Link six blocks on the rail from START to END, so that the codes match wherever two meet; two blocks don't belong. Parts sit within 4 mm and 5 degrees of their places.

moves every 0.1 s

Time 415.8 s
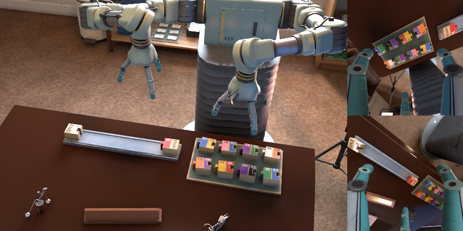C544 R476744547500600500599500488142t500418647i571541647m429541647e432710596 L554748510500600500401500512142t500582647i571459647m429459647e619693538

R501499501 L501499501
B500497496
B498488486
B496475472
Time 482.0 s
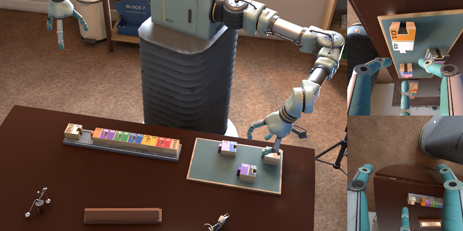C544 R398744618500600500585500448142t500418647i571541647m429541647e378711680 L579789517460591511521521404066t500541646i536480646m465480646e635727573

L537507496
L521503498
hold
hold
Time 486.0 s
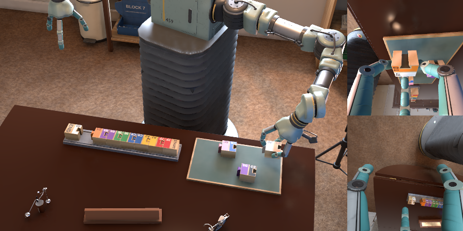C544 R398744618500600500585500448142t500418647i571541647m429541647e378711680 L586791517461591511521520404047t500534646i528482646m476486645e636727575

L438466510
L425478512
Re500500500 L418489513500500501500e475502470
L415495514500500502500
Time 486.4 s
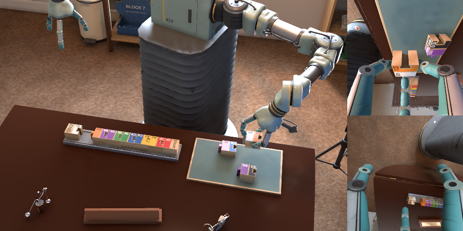C544 R398744618500600500585500448142t500418647i571541647m429541647e378711680 L565783519461591511521520404047t500534646i528483646m477486645e631728569

L414497514500499503500t500487496i486514494
L414497514501499503500
L415498514501498504500
L415498514
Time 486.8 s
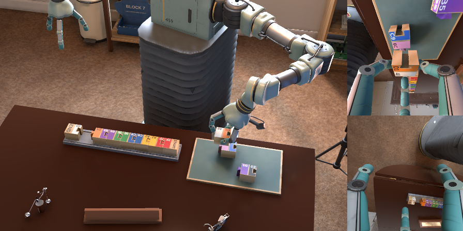C544 R398744618500600500585500448142t500418647i571541647m429541647e378710680 L539783523459590511521521405046t500534646i528483646m477486645e620729558

L415499514501498504500m510506497
L414498514501498504500e443508464
L415498513501498504500e438508466
L415498514501498504500e435508469
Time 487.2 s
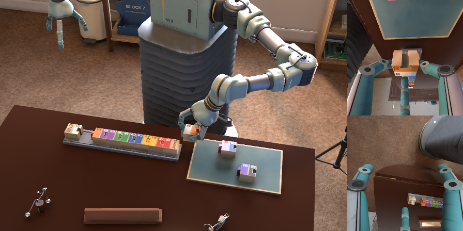C544 R398744618500600500585500448142t500418647i571541647m429541647e378710680 L512783527455589512522523405046t500534646i528483646m477486646e604732547

L415498514500498504500e434508473
L415498514500498504500e429507476
L415498514500499504500
L415498513501499504500
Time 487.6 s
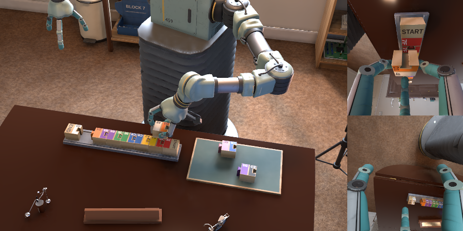C544 R398744618500600500585500448142t500418647i571541647m429541647e378710681 L486783531452587511523525406046t500534646i528483646m477486646e583734539

L415499513501499504500i487514494m509506496
L415499513501498504500
L416500514500498504500
L416500514500498504500
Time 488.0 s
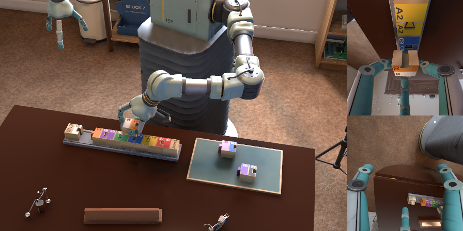C544 R398744618500600500585500448142t500418647i571541647m429541647e378710681 L459783535448585512523527407046t500534646i529484646m478486646e559736536

L417503513500498504500
L420505513
L428508511
L440509510
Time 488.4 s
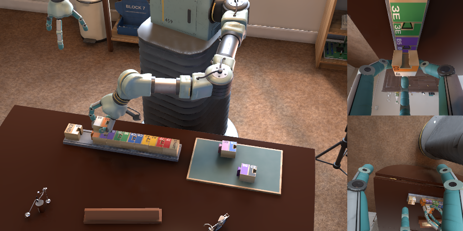C544 R397744618500600500585500448142t500418647i571541647m429541647e378710681 L433784538446583512524528407046t500534646i529484646m478486646e535738540

L456508507m508505496
L471505505
L485502503
L494500502
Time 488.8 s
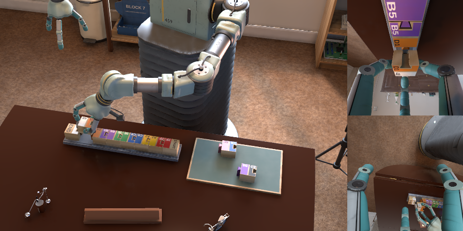C544 R397744618500600500585500448142t500418647i571541647m429541647e378710681 L422787540446583511524528407046t500534646i529484646m478486646e523739545

hold
L501498501500500501500i486514494m508506496
hold
hold
hold
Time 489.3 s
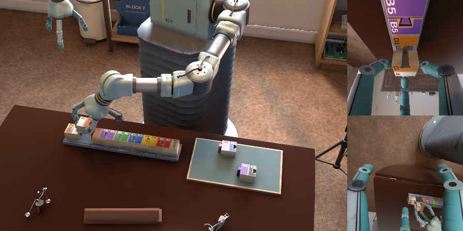C544 R397744618500600500585500448142t500418647i571541647m429541647e378710681 L420787540445583511524528407046t500535646i529484646m477486646e523739545

hold
hold
hold
Li485514494m507505497
L503499500
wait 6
Li486514494m506505497
hold
hold
L502499500
